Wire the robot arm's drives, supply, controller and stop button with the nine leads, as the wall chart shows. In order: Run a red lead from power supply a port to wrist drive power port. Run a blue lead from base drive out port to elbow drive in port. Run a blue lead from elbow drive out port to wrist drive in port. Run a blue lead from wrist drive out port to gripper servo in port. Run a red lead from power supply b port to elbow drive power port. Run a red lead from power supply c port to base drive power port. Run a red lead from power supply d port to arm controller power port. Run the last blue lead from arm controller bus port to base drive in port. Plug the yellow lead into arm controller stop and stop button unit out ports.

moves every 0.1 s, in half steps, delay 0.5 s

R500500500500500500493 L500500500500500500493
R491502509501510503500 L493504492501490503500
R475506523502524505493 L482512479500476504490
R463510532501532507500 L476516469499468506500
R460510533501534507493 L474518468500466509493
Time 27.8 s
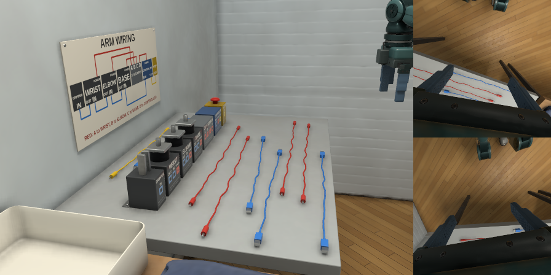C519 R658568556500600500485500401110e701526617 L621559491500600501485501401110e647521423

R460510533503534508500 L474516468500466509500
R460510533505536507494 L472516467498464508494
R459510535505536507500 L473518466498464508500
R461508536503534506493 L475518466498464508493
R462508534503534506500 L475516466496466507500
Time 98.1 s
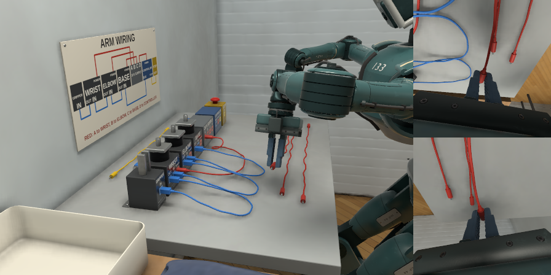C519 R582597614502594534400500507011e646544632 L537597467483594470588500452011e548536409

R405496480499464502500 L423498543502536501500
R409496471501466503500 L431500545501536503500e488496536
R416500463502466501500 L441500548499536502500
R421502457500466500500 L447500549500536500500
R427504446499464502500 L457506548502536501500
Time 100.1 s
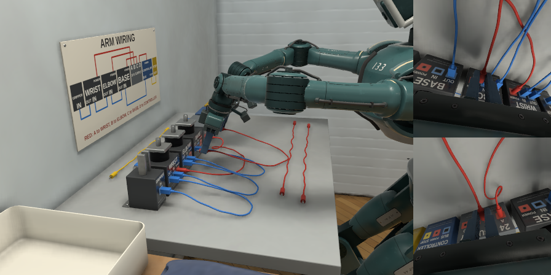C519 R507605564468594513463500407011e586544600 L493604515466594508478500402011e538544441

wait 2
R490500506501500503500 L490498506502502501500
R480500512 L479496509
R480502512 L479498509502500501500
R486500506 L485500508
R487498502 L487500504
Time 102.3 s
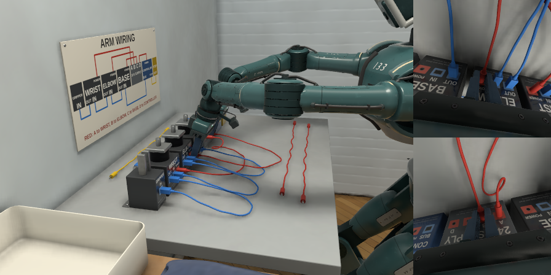C519 R500608567469594510470501405011e583547596 L486607518469594510470501405011e537547447

R503500499500500500510 L503500499500500500510
R503500499501500498507 L503500499500500500507
R501498498
R500492500 L500494500
R506486501500502500500 L504486497
R523468503500506500500 L518468491500496500500
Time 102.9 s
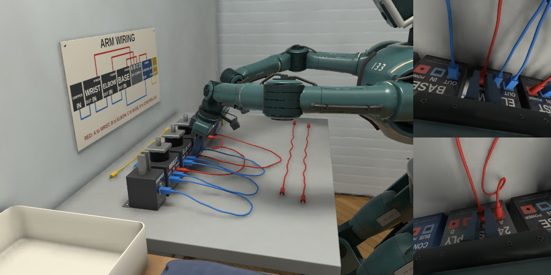C519 R500608567466593511470500405011e584547598 L486607518466593512470501405011e537547445

R538456509500510500500 L532456483500490500500
R557466525500522500500 L543464470500478500500
R569486541500532500500e541476546 L547486461498466499500
R573498550498538499500 L546500459498462499500
R573500550498538499503 L546500459498462499503
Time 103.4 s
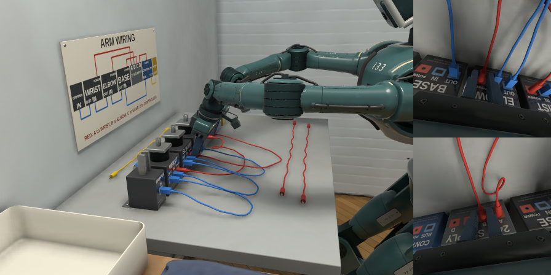C519 R501607567466594511470500405018e584546598 L486606518466593512470501405018e537546444

R575502551501538498500 L548500460500462500500e506484476
R575502551501538498500 L548500460500462500500
R576500549499540497500 L548500460498462499500
R576500549499540497500 L551500459499462497500
R574500548500538500500 L550500461501462498500
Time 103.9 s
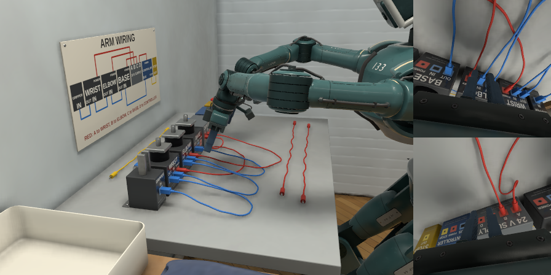C519 R518600576470593519446499416018e596540611 L498600508464593502495501400020e539540435

R574500548500538500500 L548500460500462500500
R576500549501538498500 L550500461498462499500
R575500551501538498503 L551500459498462499503
R574500548501538498500 L550498461501462498500
R575500546498538499500 L550500461501462498500
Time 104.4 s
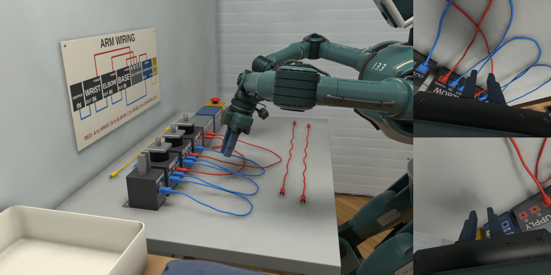C519 R538600589479594528420500440021e610539621 L511600497466594490530501405021e540538429

R575500546498538499500 L550500461498462499500
R574500548501538498500 L550500461498462499500
R575500546501538498500 L550502461500462500500e509494478
R575502546500538500500e573508511 L550504461500462500500
R572508544500538500500 L547510466501462498500
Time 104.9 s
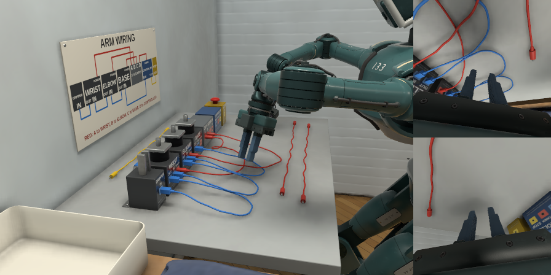C519 R557600600488594533405500468024e622540627 L523600488471594480558501419024e541537424

R565518541501538498500 L541518469501462498500
R553532532501534498500 L534532473498464499500
R542540524500528500500 L526538480498468499500
R525528513500518500500 L515526490500480500500
hold
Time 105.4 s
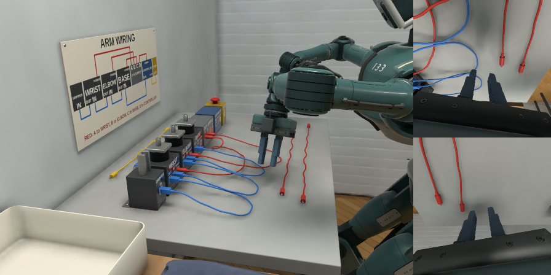C519 R577600612500594534400499502024e641544632 L537600477480594472583501444024e544537418

hold
hold
hold
hold
L499500502
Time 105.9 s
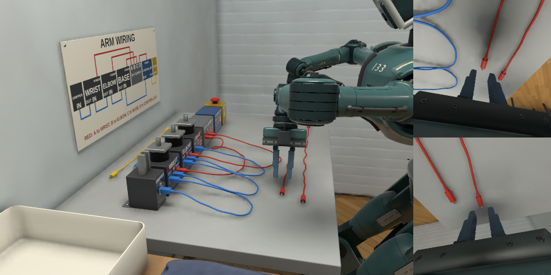C519 R590607620510594533404499530024e653548632 L545607471490594467596500470024e544541415

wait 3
R500518500 L500520500
R500536500 L500536500
R499540502 L501540498
R500534500 L501532498
R500528500 L500530500
R500524500 L500526500
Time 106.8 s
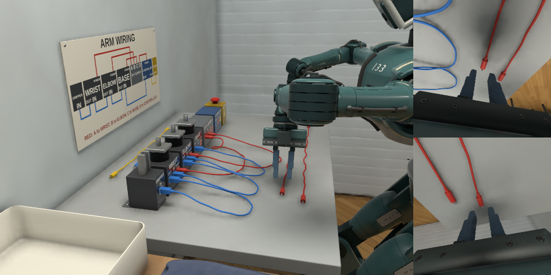C519 R590608620510594533405500530024e653548632 L544607471489594468596501470024e544541416

R502514501 L500516500
hold
hold
R501504498498500499476 L500506500501500498476
hold
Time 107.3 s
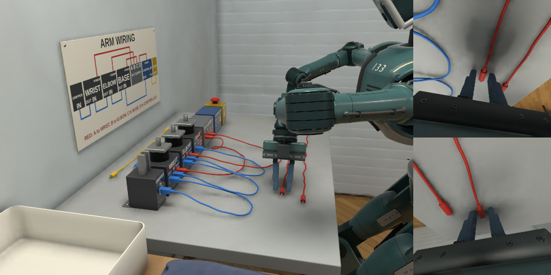C519 R590617620510594533405500530024e651549632 L545617471490594467596500471024e543546417

hold
R499504502
hold
hold
hold
hold
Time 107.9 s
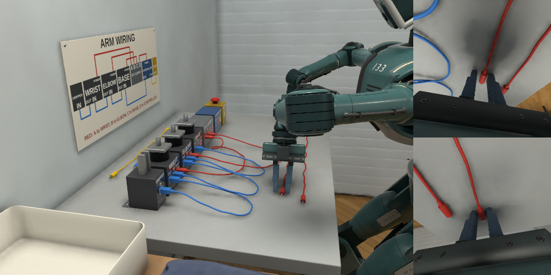C519 R590618620510594533405500530015e651550632 L544617471490594468596500471016e543546417

R490480502500496500500 L494480503498504499500
R478456500500490500500 L480458512498510499500
R455450499500478500500 L456452529500522500500e496464516
R436460498500468500500 L436462541500532500500e491474529
R425468497500462500500 L425468549500536500500e490480531
R424470494500462500500 L424470551500538500500
R424470494500462500500 L425468549502538501500
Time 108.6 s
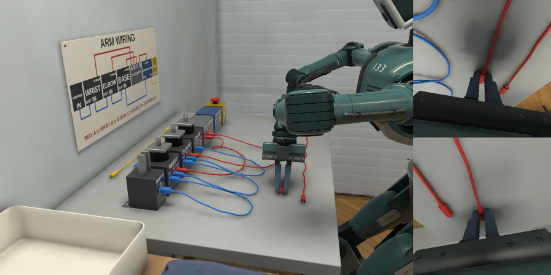C519 R590617620510594533404500529011e651550632 L544616471490594468595500470011e543546417

R424470494499462502500 L427470550502538501500
R427472489499462502500e456476488 L430472552500538500500
R430474484502462501500e455478488 L435474556500540500500
R431478480502464501500 L442478560502540501500
R435482473500464500500 L451482564501538503500
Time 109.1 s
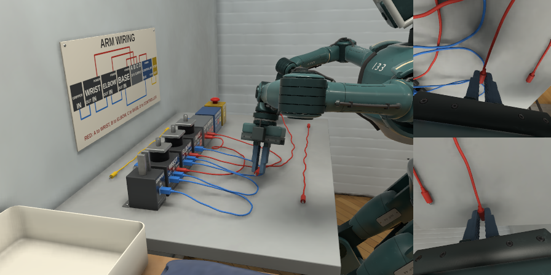C519 R573606619501594534400500501011e641545632 L528606482482594471583499445011e541540424

R437484465500464500500 L459490569499536502500
R436486458499462502500 L467494571500536500500
R438490450499462502500 L475500575502536501500
R442492443500462500500 L482502581502538501500
R445496433500462500500 L490506587500538500500
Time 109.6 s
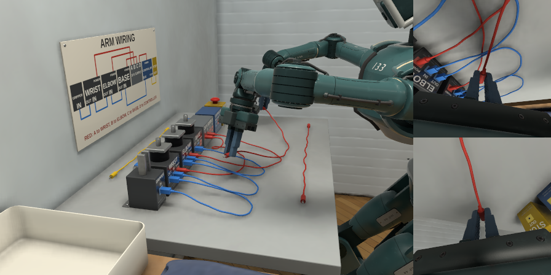C519 R554598616489594532406500467011e628540629 L510598496473594480559500419011e539537434

R446500427500462500500 L496510590500538500500
R448500423500462500500e450490467 L499512592502538501500
R450500427497462501500 L500514590502538501500
R459500440497462501500 L498520573500538500500
R470504457500462500500 L495528554500538500500
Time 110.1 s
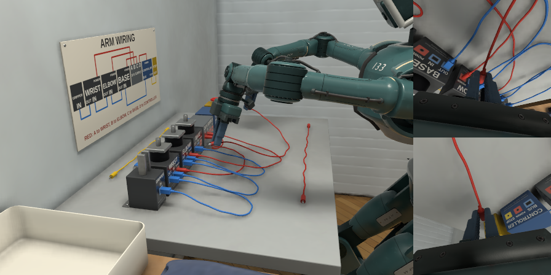C519 R537595604479594527423500437011e615538624 L502597516467594490528500404011e538538449

R483502476500464500500 L490538531502536501500
R492504489499466502500 L490538515502532501500
R498504499499480502500 L494526503500520500500
L500510500500508500500
hold
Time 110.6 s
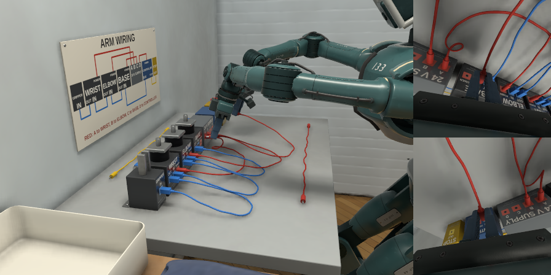C519 R523595585471594516453500412011e602538615 L501601541466594503490499401011e541544468

L500498500
hold
hold
L493498501502502501500
L485498503
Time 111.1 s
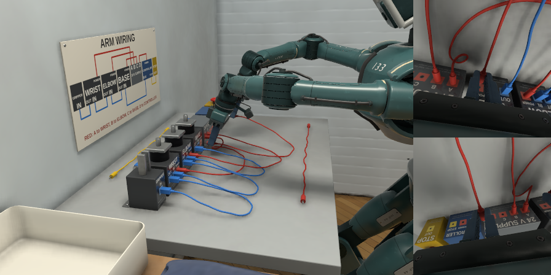C519 R521596583467594510470500405011e603539616 L500608544467594510471500404011e541547467

L484500505
L488500505
L487498504
L485496503
L483494507502500501500
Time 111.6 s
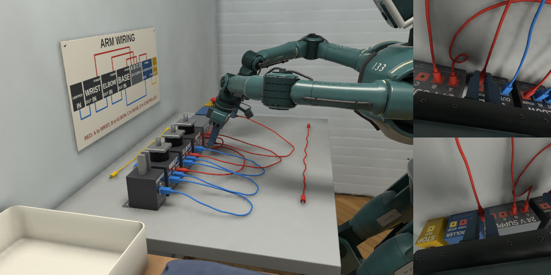C519 R521596583467594510470500405011e603539616 L499607544467594511470500405011e541547467

L478494507
L478494507
L476492508
L481492506
hold
